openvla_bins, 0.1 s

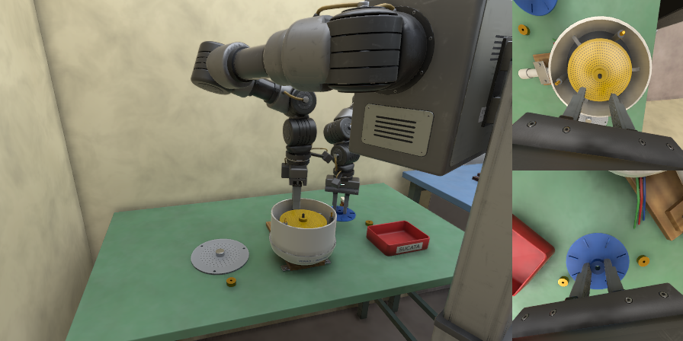R 298 139 1103, 1 94 35, -96 -10 28, 24. L 117 90 907, 0 94 35, -8 35 -93, 42. Base. Camera 596, 0 -94 -35

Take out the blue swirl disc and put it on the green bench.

129 137 133 127 133 129 1 131 128 128 128 135 131 98 128 128 128
